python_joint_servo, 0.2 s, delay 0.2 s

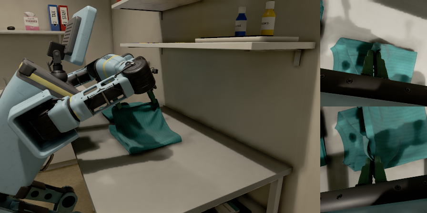R joints 151 20 -83 126 93 -97 105, 408 -37 945, 43 -1 -90, 1 -100 2, 7. L joints 145 4 -89 77 86 -88 73, 600 -41 946, 39 -2 -92, 0 -100 2, 4. Torso joints 252. Base. Camera 54 -1047 1236, 48 83 -27, 86 -50 0
right.servo_j([2.633, 0.345, -1.446, 2.191, 1.632, -1.689, 1.830])
right.gripper.move(0.007)
left.servo_j([2.534, 0.078, -1.561, 1.349, 1.502, -1.540, 1.275])
left.gripper.move(0.004)
torso.move(0.252)
base.move(0.000, 0.000, 0.000)

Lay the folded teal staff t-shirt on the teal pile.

right.servo_j([2.588, 0.193, -1.522, 2.093, 1.600, -1.690, 1.855])
right.gripper.move(0.006)
left.servo_j([2.471, 0.217, -1.577, 1.482, 1.498, -1.458, 1.293])
left.gripper.move(0.000)
